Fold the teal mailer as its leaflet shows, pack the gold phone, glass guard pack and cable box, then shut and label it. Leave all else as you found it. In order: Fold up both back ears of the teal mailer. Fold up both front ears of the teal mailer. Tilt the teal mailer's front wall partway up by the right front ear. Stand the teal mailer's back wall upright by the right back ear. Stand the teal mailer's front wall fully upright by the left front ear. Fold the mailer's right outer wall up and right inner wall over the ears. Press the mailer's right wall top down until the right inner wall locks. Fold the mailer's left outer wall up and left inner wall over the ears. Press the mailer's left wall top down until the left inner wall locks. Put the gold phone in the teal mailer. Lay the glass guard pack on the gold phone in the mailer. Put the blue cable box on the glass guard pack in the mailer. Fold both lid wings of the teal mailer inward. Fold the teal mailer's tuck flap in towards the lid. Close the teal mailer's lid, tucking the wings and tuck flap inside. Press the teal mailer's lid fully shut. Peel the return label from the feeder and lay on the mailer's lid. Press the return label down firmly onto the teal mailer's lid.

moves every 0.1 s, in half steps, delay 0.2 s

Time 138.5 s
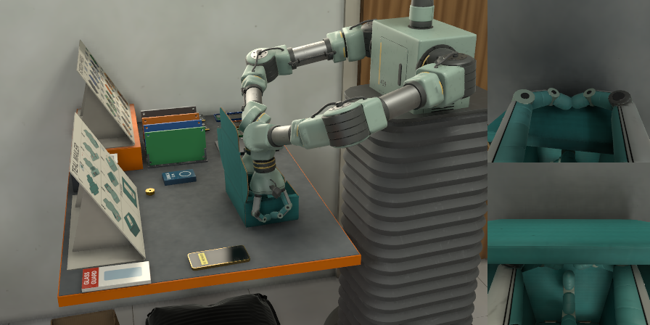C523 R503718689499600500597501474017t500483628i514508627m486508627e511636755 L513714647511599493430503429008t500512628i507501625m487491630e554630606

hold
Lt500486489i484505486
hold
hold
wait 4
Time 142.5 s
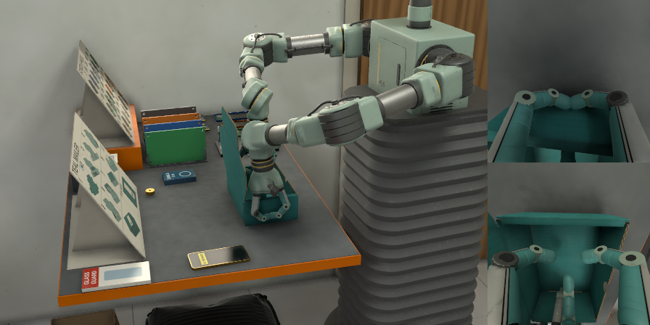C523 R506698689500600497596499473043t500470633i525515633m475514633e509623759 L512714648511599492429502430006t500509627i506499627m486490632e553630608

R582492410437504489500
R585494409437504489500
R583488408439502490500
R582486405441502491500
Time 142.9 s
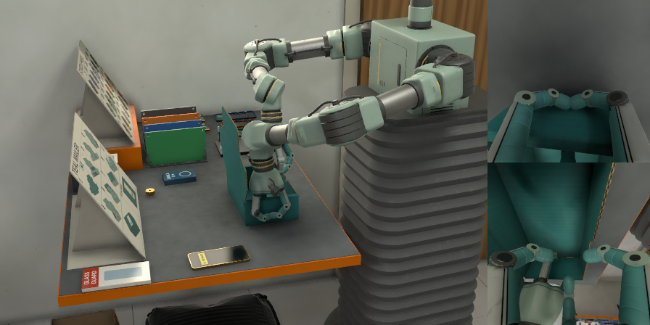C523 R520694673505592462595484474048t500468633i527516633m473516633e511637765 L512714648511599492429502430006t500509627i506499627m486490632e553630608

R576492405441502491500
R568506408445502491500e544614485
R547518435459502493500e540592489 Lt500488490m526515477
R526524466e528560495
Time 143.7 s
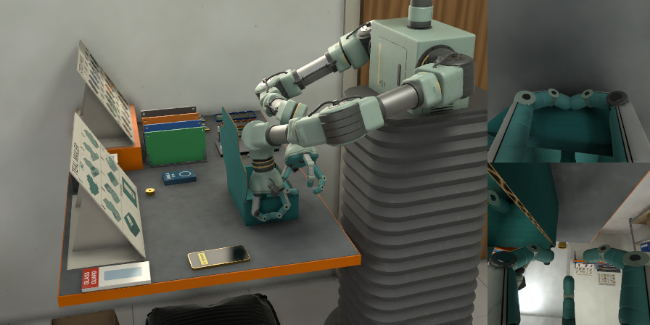C523 R537695650510564424593467484047t500468632i527516633m473516633e520662763 L512714648511599492429502430006t500509627i506499627m486490632e553630608

R506538501t500498502
R506542501t500497503 L503508497500502500500
R508542501t500495504
Rt500494505
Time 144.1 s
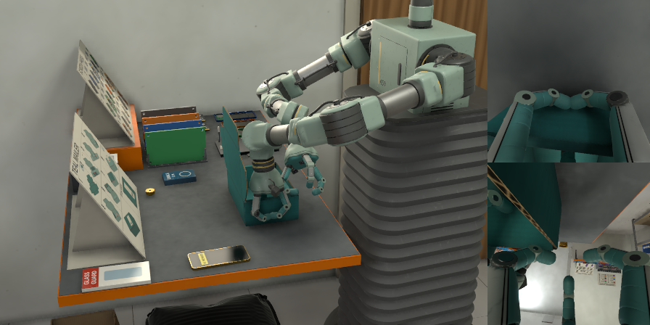C523 R536695650508563423594469484045t500471630i527516633m473516633e521663764 L512714648511599492429502429006t500509627i506499627m486490632e554630607

Rt500492506
Rt500490507
Rt500489508
Rt500488508 Lt499488491m526515475
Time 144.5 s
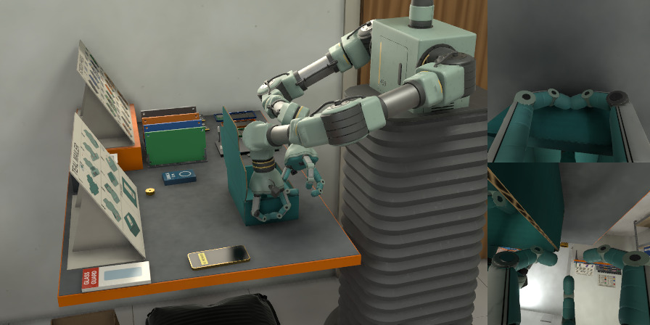C523 R536696650506563423595472484044t500473629i527516633m473516633e521663764 L512714648510599493429502430006t500509627i506499627m486490633e554630607

Rt500487508
Rt500487508
Rt500487507
Rt500487507
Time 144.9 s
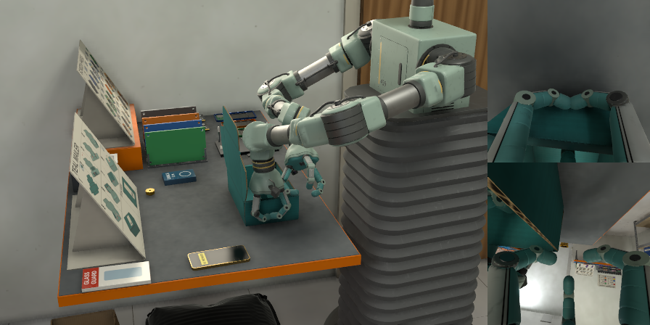C523 R536696650506563423595472484045t500472630i527516633m473516633e521663764 L512714648510599493429502430006t500509627i506499627m486490633e554630607

R507536499 L504504500498500499500t500494496i491503493m516509488
R504536500 L505500504499500502500t500500501i499500500m501500500
R503536499t500487506 L504496506503500503500t500502500i501499500m499499500
L503494508t500503500i502498500m497498500
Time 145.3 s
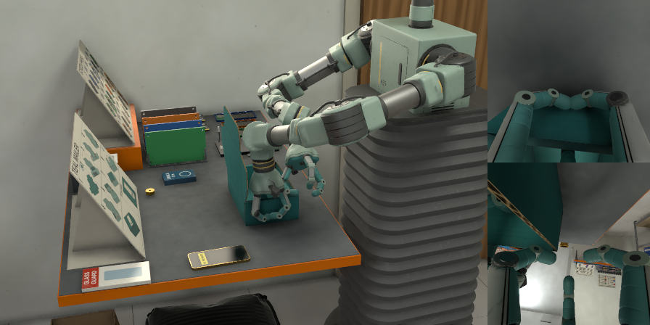C523 R536696650506563423595472484045t500471631i527516633m473516633e521663763 L512714648510599493429502430006t500509627i506500627m486490634e554630607

L501494507505500502500t500500499i500499500m499499500
Rt500486506 L499494506t500500499i501498500m498499500
L498494505504500502500t500505501i507492503m497499500
Lt500508502i511490504m498500499
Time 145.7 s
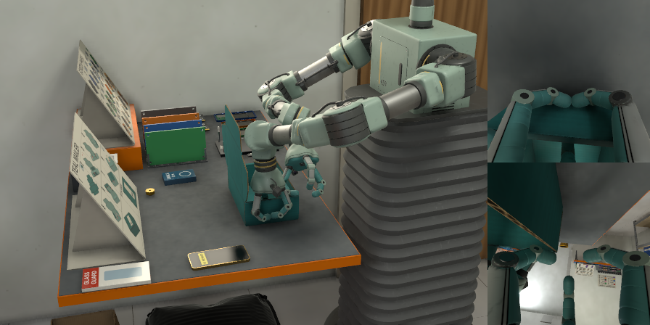C523 R536696649506564423594471484045t500472631i527516633m473516633e521663763 L513714648509600495429503430012t500513629i509500627m484489634e555631605

L498496504502502501500t500508503i511489505
Lt500507503i508490503m499501499
Rt500486505 Lt500505503i505491503
Lm500501500
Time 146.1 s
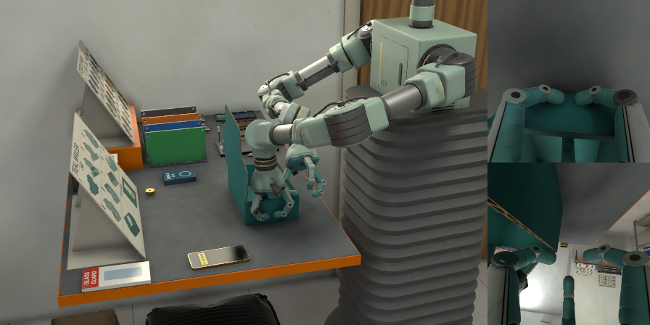C523 R536696649507563423594471484045t500471631i527516633m473516633e521663763 L512713649508600497429503430025t500521631i518492631m482488633e555630605

Lt500498501i500498501
Lt500494498i496503498m504503498
L502502496t500489494i488508492m510506493
L502504495t500487492i483511488m515508489
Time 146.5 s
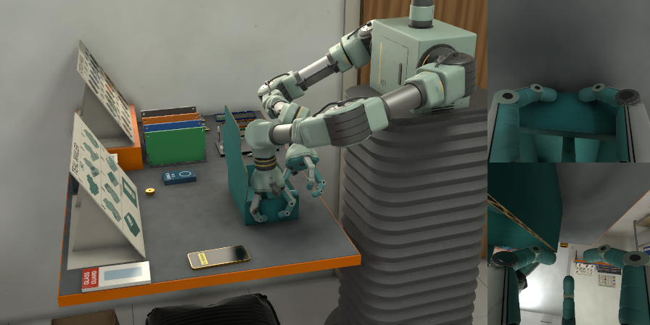C523 R536696649507563423594471484045t500471630i527516633m473516633e521663763 L512713649508600497428503430033t500525634i523485634m482489633e555630605

Lt500493496i490507494m508504495
Lt500495498i495502498m505503498
Rt500487506 Lt500498500i501496503m502502500
Lt500499500i502495503m500501501
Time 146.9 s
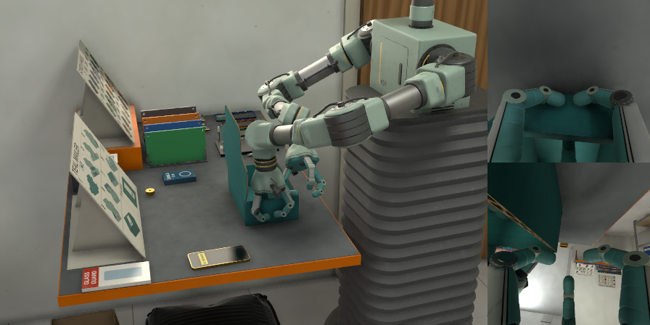C523 R536696649507563423594471484046t500471630i527516633m473516633e521663763 L512713649508600497428503430014t500516630i514494628m488493628e555631605

Rt500488505 L501502498t500500501i503495503
Lt500499500i501497502m500501501
R502510501 Lt500500501i500498502
R503478503t500494506i499499500m502499500 Lm499500502
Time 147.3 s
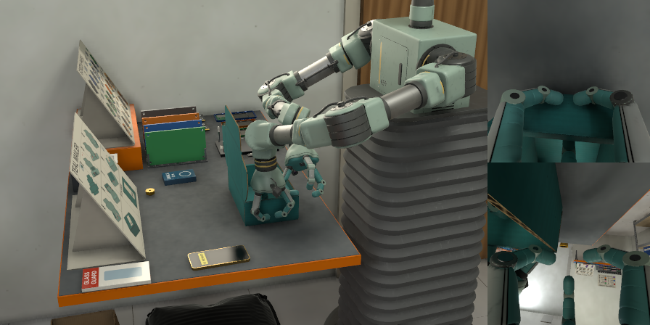C523 R536696649507563423594471484045t500471629i527516633m473516633e521663763 L512713649508600497428503430017t500516631i516491630m488493629e555631605

R485458528512506483500t500500504i496497500m504497500e476452514 Li500499501
R459450563526514477500t500503502m504497500 Lt500501501i501499501
R438452599537522475500t500505499i496498500m504497500 Li501500500m500499501
R426464620545528474500t500505499i496498500m505498500
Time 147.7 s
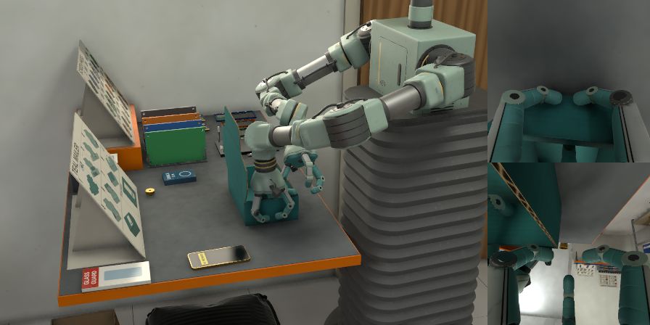C523 R535694651509566426592467481044t500468634i525514633m475514633e520661763 L512714649508600497428504430018t500516632i517490632m486493631e555631605

R424470626546530477500t500502499i499500499m501500499 Lm499499501
R419472626546532477500t500508497i491495495m509495495 Lt500503500m496498500
R417474625547534479500t500504500i498499500m501499500
R416476622548536482500t500505497i492495496m508495496e490414546
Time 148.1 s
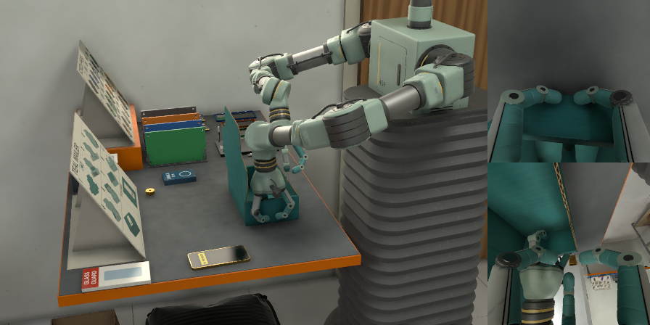C523 R521688673509583444581462456032t500475632i521512631m480512631e514644775 L512714649508600497428503430021t500518632i517490632m485492632e555631605

R435482596538528489500t500498502i502501503m497502503 Lt500502501i501500501m498499501
R463488558523518493500t500499501m497502502
Lt500501500
Ri502501501
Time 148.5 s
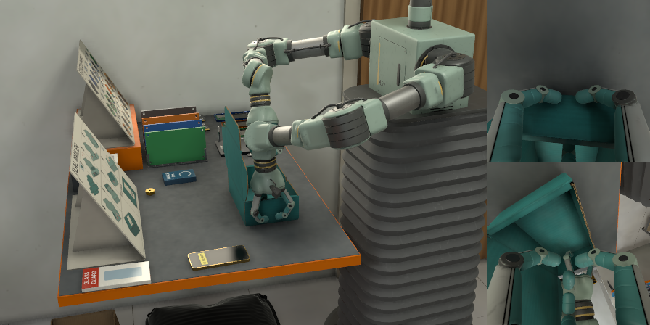C523 R509685690508592462569467435027t500477632i518510632m482510632e513632782 L512714649508600497428504430025t500521633i518490633m482490632e555631605

hold
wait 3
R503498497
R505498498
hold
